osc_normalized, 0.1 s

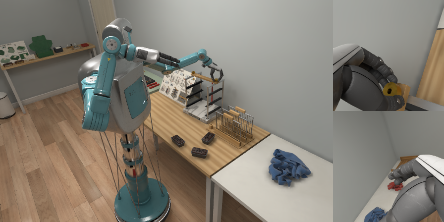R 419 -197 1549, 35 80 -49, 92 -39 1, 96, tips 15 -12 123, 21 106 124, 4 106 125. L 461 576 1126, 0 0 -100, -92 -40 0, 22, tips 16 -29 124, 23 -64 125, 6 -66 125. Base. Camera 803 -1036 1871, -37 77 -52, 92 39 -8

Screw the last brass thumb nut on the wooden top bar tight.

[0.000, 0.000, 0.000, 0.000, 0.000, 0.000, -1.00, 0.000, 0.000, 0.000, 0.000, 0.000, 0.000, 0.000, 0.000, 0.000, 0.000, 0.000, 0.000, 0.000, 0.000, 0.000, 0.55, 0.012, 0.029, 0.003, 0.001, -0.017, 0.007, 0.000, -0.016, 0.003, 0.000, 0.000, 0.000]
